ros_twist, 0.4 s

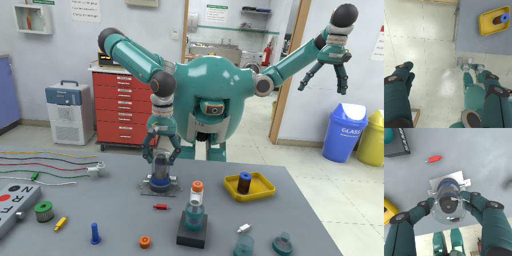R 555 -192 114, 2 0 -100, -25 -97 -1, 47, tips 0 -32 145, 12 30 146, -12 34 146. L 377 356 337, 0 0 -100, 0 -100 0, 126, tips 0 75 145, 12 -74 147, -12 -74 147. Base. Camera 1199 -143 500, -92 5 -39, 2 100 8

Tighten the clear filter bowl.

right_twist: {linear: {x: 0.000, y: -0.001, z: 0.000}, angular: {x: 0.00, y: 0.00, z: 0.00}}
right_gripper: {position: 0.043}
right_thumb: {thumb_x: 0.000, thumb_y: -0.109, thumb_z: 0.052}
right_index: {index_x: 0.000, index_y: 0.086, index_z: 0.033}
right_middle: {middle_x: 0.000, middle_y: 0.093, middle_z: 0.033}
left_twist: {linear: {x: 0.000, y: 0.000, z: 0.000}, angular: {x: 0.00, y: 0.00, z: 0.00}}
left_gripper: {position: 0.126}
left_thumb: {thumb_x: 0.000, thumb_y: 0.000, thumb_z: 0.000}
left_index: {index_x: 0.000, index_y: 0.000, index_z: 0.000}
left_middle: {middle_x: 0.000, middle_y: 0.000, middle_z: 0.000}
cmd_vel: {linear: {x: 0.000, y: 0.000}, angular: {z: 0.000}}
